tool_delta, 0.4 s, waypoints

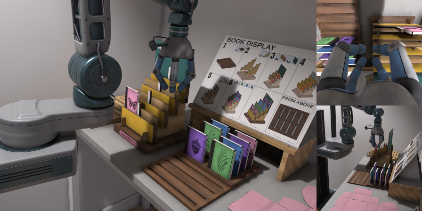R 69 254 841, 0 100 1, 10 -1 100, 29, tips 0 -24 157, 24 0 157, 0 24 157, -23 0 157. Base. Camera 492, 3 36 93, 100 -8 0

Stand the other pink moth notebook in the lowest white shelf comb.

R365469546501500499499t500500500i500500500m500500500r500500500 B500500500
